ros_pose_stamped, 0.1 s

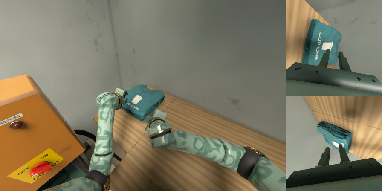R 500 22 187, 82 16 -55, -57 34 -75, 28. L 612 212 204, 86 -3 -51, 48 -28 83, 28. Base. Head 10 38. Camera 158 15 588, 78 14 -62, 17 -99 0
right_pose: {position: {x: 0.4996, y: 0.0216, z: 0.1866}, orientation: {x: -0.536, y: 0.697, z: -0.210, w: 0.427}}
right_gripper: {position: 0.0284}
left_pose: {position: {x: 0.6124, y: 0.2123, z: 0.2045}, orientation: {x: 0.700, y: 0.514, z: 0.388, w: 0.309}}
left_gripper: {position: 0.0285}
base: {forward: 0.0000, left: 0.0000, turn_left: 0.000}
head: {pan: 0.173, tilt: 0.663}

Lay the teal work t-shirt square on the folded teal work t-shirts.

right_pose: {position: {x: 0.4923, y: 0.0016, z: 0.2000}, orientation: {x: -0.538, y: 0.693, z: -0.202, w: 0.436}}
left_pose: {position: {x: 0.6063, y: 0.1978, z: 0.2229}, orientation: {x: 0.698, y: 0.515, z: 0.392, w: 0.306}}
